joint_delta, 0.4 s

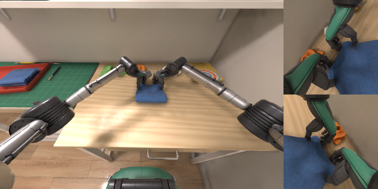R joints 69 34 -61 82 56 -62 12, 627 -108 17, -5 -3 -100, 86 50 -6, 42, tips 14 15 124, 21 73 125, 4 71 125, -13 72 122, -27 74 109. L joints 69 18 -60 75 46 -66 19, 628 5 17, -5 3 -100, -87 50 6, 39, tips 15 -19 125, 21 -73 125, 4 -71 125, -13 -72 122, -27 -70 109. Torso joints 191. Base. Head 0 38. Camera 166 0 454, 66 0 -75, 0 -100 0

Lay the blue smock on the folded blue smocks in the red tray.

R497500499497499505499493t501500500i500493500m500492500r500492500l500493500 L499498498493501500497487t500493499i500505500m500507500r500508500l500507500 B500500500
